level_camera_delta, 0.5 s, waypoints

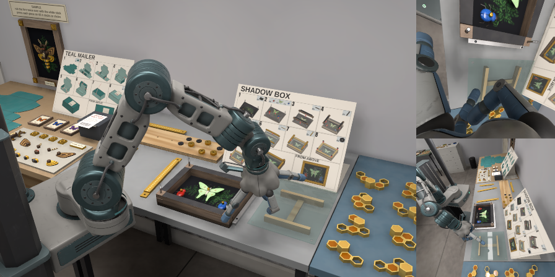R 130 747 971, 17 94 30, 90 -27 35, 160, tips 0 -124 137, -23 0 98, 0 126 136, -30 0 157. Base. Camera 846, -2 48 88, 100 4 0

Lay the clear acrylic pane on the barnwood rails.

R521503449529563517500t500498498i500500500m500500500r500500500 B500500500
